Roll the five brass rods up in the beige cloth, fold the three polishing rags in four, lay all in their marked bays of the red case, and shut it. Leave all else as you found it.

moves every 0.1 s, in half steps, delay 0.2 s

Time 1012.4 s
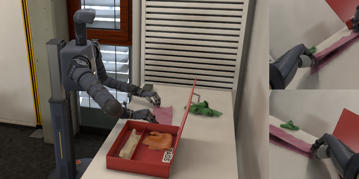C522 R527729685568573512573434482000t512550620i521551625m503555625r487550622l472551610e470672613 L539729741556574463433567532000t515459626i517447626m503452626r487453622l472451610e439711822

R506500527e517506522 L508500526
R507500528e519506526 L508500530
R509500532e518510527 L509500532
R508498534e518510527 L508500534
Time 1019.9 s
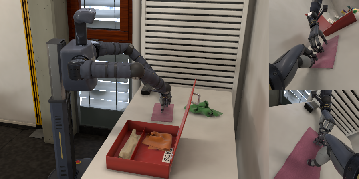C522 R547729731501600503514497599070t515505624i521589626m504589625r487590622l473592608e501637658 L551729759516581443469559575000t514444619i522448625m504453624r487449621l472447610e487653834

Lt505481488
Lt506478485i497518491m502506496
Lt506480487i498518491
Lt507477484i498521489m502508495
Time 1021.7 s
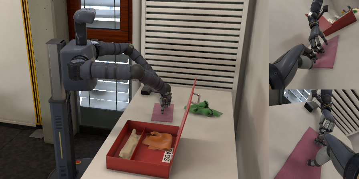C522 R547730731501600503514496599070t515505624i521589626m504589625r487590622l473592608e500640657 L552729759516581443469559575000t515446618i522445625m504450622r487441621l472440610e488654834

Re498512492 L499508498e499504498
R500502500 L500508500e501504497
L500506500
R500502500e500512496 L500508500
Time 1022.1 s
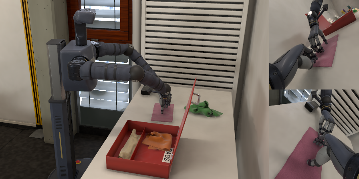C522 R547731731501600503514497599070t515505624i521589626m504589625r487590622l473592608e500641656 L552731759516581444469559575000t515446618i522445625m504450622r487441621l472440610e488655834

R500500500e497510490 L500508500
R499502498e498510492 L499508498
R500502500e497506495 L499508498
Re498506497 L500510500
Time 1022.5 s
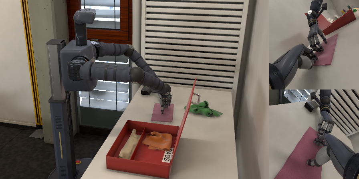C522 R547731731501600503514497599070t515505624i521589626m504589625r487590622l473592608e500643655 L552732759516581443469559575000t515446618i522445625m504450622r487441621l472440610e488656833

R500500500 Lm500489504
R500502500 L500510500m500488505
Lm500486505
Lm500485506
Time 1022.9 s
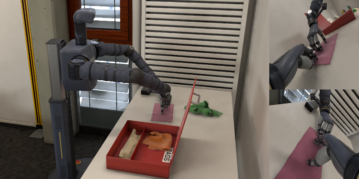C522 R547731731501600503514497599070t515505624i521589626m504589625r487590622l473592608e500644654 L552733759517581443470559575000t515446618i522445625m504450621r487441621l472440610e488657832

Lm500484507
Lm500487506
Lt500517505i499500500m500502500
Lt501519506m500507498
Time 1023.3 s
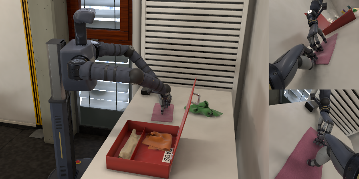C522 R547731731501600503514496599070t515505624i521589626m504589625r487590622l473592608e500644654 L552733758517580443470559575000t515451620i522442626m504437627r487441621l472440610e488657832

Lt501521506m500508497
R502502499 Lt501523506
R502504499 Lt501525506
Lt501526506
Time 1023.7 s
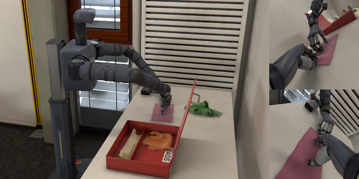C522 R547731731501600503514496599070t515505624i521589626m504589625r487590622l473592608e500644654 L552733758517580443470559575000t515454621i521442626m504440626r487441621l472440610e488657832

R501504502 Lt501528506
Lt500529505
L496518505t500530505
Lt500531505
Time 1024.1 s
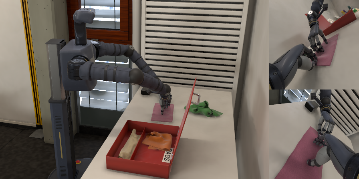C522 R547731731501600503514496599070t515505624i521589626m504589625r487590622l473592608e500645655 L552732758517580443470560574000t516456622i521442626m504441626r487441621l472440610e488657832

Lt500532505
Lt500533504
R502502503 Lt500534504
R503502505t501499501 Lt500535503
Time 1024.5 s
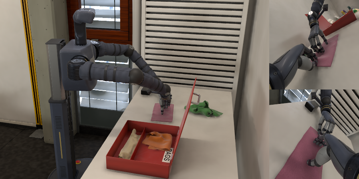C522 R547732731501600503514497599070t514505624i521589626m504589625r487590622l473592608e500645655 L552731758517580442470560574002t516459623i521442626m504441626r487441621l472440610e488656832

R503504510 Lt500535503
R504504511 Lt499535503
R504504511t501502500 Lt499535503
R502504512
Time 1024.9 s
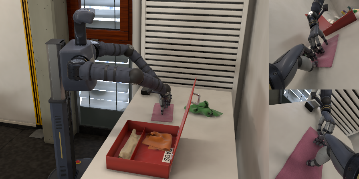C522 R547731732501600503514497599073t515502625i521589626m504589625r487590622l473592608e500645656 L552731758517580442470560574005t516461623i521442626m504441626r487441621l472440610e488656832

R503504514t501503500 Lt499535503
R505504513t501503500 Lt499536503
R505504513t501504500
R505504513t500507500i500498500m500498500r500495500l500495501
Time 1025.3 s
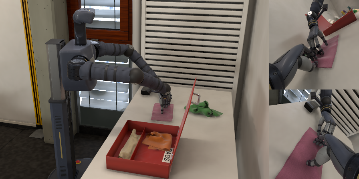C522 R547731734501600503514497599072t515502625i521589626m504589625r487590622l473592608e500645658 L552731758517580442470560574006t516462623i521442626m504441626r487441621l472440610e488656832

R503504510t500514500i500493500m500495500r500494500l500494501
R502504508t499500500i500500499m500501500r500501500l500501500
Ri500502500m500502500l500502500
Rt500493500
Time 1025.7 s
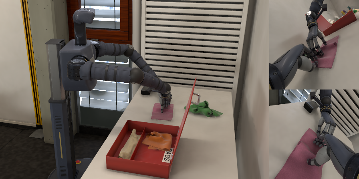C522 R547731736501600503514497599061t515510625i521585626m504586625r487585622l473586609e501645660 L552731758517580442470560574006t516463623i521442626m504441626r487441621l472440610e488656832

Rt500494500l500501500 Lt498535503
Lt498534503
R504504500
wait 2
L498526508t498533503
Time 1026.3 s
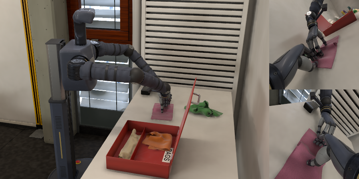C522 R547731737501600503514497599071t515503625i521589626m504589625r487590622l473590609e501646660 L552731758517580442470560574006t516463623i521442626m504441626r487441621l472440610e488656832

Rt500500499 L498522508
L497516506
L497514506
L497514506t498530502
Rt500501500 L497514506t498527502
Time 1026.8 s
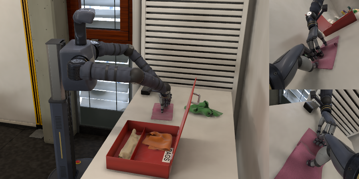C522 R547732736501600503514497599071t515503624i521589626m504589625r487590622l473590609e501646660 L552730758517580442470560574010t516466625i521442626m504441626r487441621l472440610e488655833

Lt498525502
Rt500501501 Lt498523502
Rt499501501 Lt499521501
Lt499519501
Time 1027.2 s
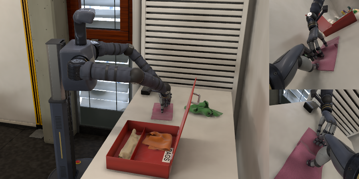C522 R547732736501600503514497599071t515503624i521589626m504589625r487590622l473590609e501646660 L552729758517580443470560574014t515470626i521442626m504441626r487441621l472440610e488655833

Rt499502500 Lt499518501
Rt499505500i500497500m500496500r500496500l500497500 Lt498518501
Rt500505500i500496500m500495500l500496500 Lt498517501
R502504499t500505500m500495500r500496500l500497500 Lt498516501
Rt500505500i500496500m500495500r500495500 Lt499515501
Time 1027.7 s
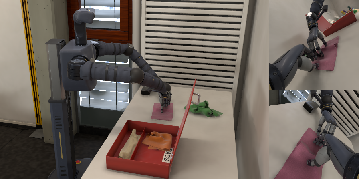C522 R547731736501600503514497599070t515504624i521589626m504589625r487589622l473589609e501645660 L552729758517580443470559575012t515469626i521442626m504441626r487441621l472440610e488655833

R502504499t500505500i500496500m500495500r500495500 Lt499515501
Rt500505500i500496500m500495500r500495500l499503498 L499514503t499514502
Rt500505500i500495500m500495500r500495500l499508498 Lt499514502
Rt500505500i500495500m500495500r500495500 Lt499513502
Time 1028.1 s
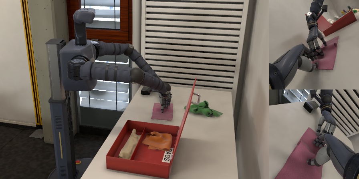C522 R548731736501600503514497599060t515508624i521583626m504582625r487583622l474583611e501645660 L552730758517580443470559575011t515467624i521442626m504441626r487441621l472440610e488655833

Rt500505500i500495500m500495500r500495500 Lt499512502
Rt500505500i500495500m500495500r500495500 Lt499511502
Rt500505500i500494500m500495500r500494500
Rt500505500i500494500m500495500r500494500 Lt499510502
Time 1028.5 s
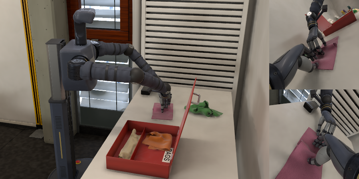C522 R548731736501600503514497599051t515511624i521578626m504576625r487577622l473590609e501645660 L552730758517580443470559575011t515467624i521442626m504441626r487441621l472440610e488655833

Rt500505500i500494500m500495500r500494500
Rt500505500i500494500m500495500r500494500 Lt499509502
Rt500505500i500494500m500495500r500494500
Rt500505500i500494500m500495500r500494500 Lt499509502
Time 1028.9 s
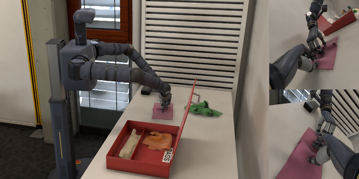C522 R548731736501600503514497599040t515515624i521571626m504570625r487570622l473590609e501645660 L552730758517581443470559575010t515466624i521442626m504441626r487441621l472440610e488655833

Rt500505500i500494500m500495500r500494500
Rt500505500i500494500m500495500r500494500 Lt499509502
Rt500505500i500494500m500495500r500494500
Rt500505500i500495500m500495500 Lt499508502
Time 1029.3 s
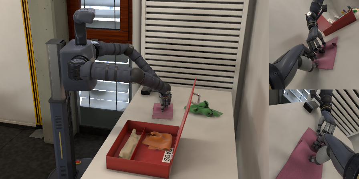C522 R548731736501600503514497599029t515519624i521563626m504564625r488563622l473590609e501645660 L552730758517581443470559575009t515466624i521442626m504441626r487441621l472440610e488655833

Rt500505500m500496500
Rt500505500i500496500m500495500r500497499
Rt500506500i500493500m500495500r500494500
Rt500506500i500493499m500495500
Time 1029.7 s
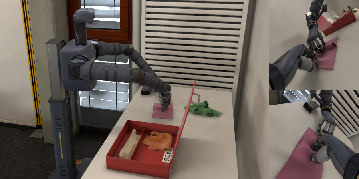C522 R548731736501600503514497599019t515524624i521557626m504558625r488557622l472590609e501645660 L552730759517581443470559575008t515465625i521442626m504441626r487441621l472440610e488655833

Rt500506500i500492499m500495500r500495500
Rt501507500i500494498m500494500r500494499
Rt501508499m500494499
Rt501510497i500495498m500497498r500497500 Lt498508501
